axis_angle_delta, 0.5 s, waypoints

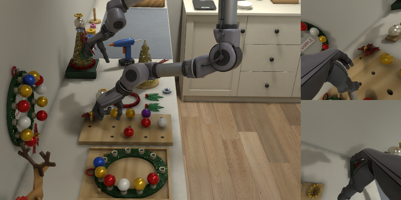R 615 95 164, 0 0 -100, 100 0 0, 96, tips 15 -12 123, 26 105 124, 5 106 125, -16 106 122, -40 102 103. L 378 418 100, 0 0 -100, -96 -28 0, 48, tips 15 -15 124, 23 -78 125, 5 -78 125, -11 -40 66, -27 -37 60. Base. Camera -259 1549 935, 33 -80 -51, -92 -39 1

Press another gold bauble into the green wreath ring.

right position: 0.0 0.0 0.0
left position: 3.8 -11.3 -0.4; rotation: 0.01 -0.02 -1.00 16.2; gripper: 4.9; thumb: 0.0 0.1 0.0; index: 0.0 0.0 0.0; middle: 0.0 0.0 0.0; ring: 0.0 0.0 0.0; little: 0.0 0.0 -0.1
